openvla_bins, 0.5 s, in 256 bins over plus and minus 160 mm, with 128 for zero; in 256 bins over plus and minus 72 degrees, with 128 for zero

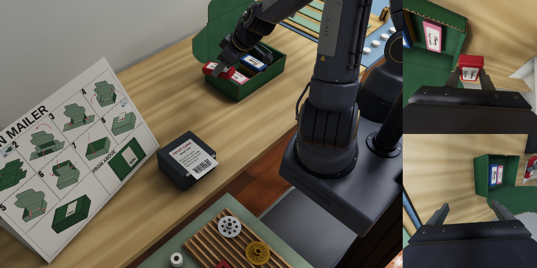R 311 -453 1297, -41 84 35, -61 3 -80, 102. L 57 -204 1094, -42 41 81, -51 63 -59, 44. Base. Camera 808, 0 -67 -74

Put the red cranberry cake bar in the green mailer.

127 128 128 128 128 128 237 176 100 197 127 147 144 80 128 128 128
